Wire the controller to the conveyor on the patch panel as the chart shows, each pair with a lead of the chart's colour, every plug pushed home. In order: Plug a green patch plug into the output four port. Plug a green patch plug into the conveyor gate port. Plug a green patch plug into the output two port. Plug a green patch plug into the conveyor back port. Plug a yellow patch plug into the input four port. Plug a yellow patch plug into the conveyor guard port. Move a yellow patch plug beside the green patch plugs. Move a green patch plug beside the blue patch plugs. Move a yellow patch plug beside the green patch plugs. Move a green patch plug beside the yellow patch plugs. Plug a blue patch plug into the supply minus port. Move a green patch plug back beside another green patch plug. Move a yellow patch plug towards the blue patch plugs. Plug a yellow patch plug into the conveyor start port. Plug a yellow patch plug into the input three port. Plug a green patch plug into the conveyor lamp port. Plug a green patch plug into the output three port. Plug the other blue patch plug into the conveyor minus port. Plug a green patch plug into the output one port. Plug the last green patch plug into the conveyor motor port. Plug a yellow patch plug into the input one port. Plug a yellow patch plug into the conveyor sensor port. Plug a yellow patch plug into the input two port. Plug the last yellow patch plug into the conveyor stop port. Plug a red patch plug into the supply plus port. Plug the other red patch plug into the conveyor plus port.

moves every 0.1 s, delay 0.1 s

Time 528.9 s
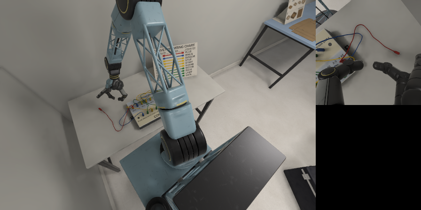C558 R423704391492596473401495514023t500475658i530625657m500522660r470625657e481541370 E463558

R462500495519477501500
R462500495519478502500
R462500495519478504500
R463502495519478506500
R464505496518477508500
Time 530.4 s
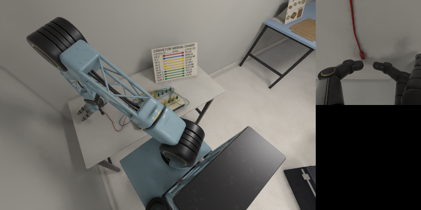C558 R381732388468592524425491434023t500475658i530625657m500522660r470625657e432560340 E463558

hold
hold
R501502501501499501500
R501503502504497503500
R502505503506496505500
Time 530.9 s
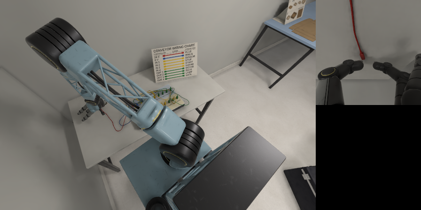C558 R381732388466591524426491433023t500475658i530625657m500522660r470625657e430562338 E463558

R502505503506496505500
R503505503506496506500
R502505504507496506500
R502506503507496506500
R502505503507496506500
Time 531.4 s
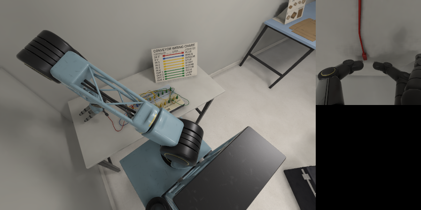C558 R382735390456584531432491427023t500475658i530625657m500522660r470625657e423568330 E463558

R503505504506496507500
R502505504506495507500
R503506503506495507500
R502505503505496506500
R502505502503498504500
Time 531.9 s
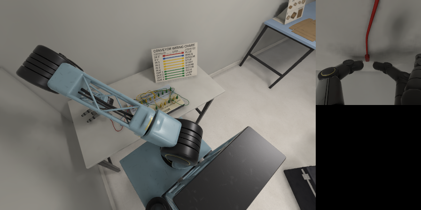C558 R383737391444575535439491421023t500475658i530625657m500522660r470625657e418577328 E463558

R501506501
R500506499
R500505499
R500504500
R500504500
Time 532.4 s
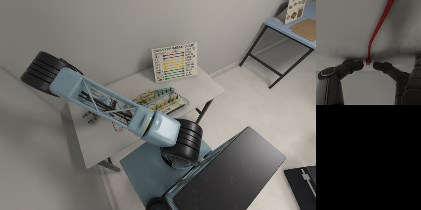C558 R383740392442573535441491420023t500475658i530625656m500522660r470625657e417580329 E463558

R500504500i500499501
R500505500
R500500500500500500500
Rt500500501
Ri500498502
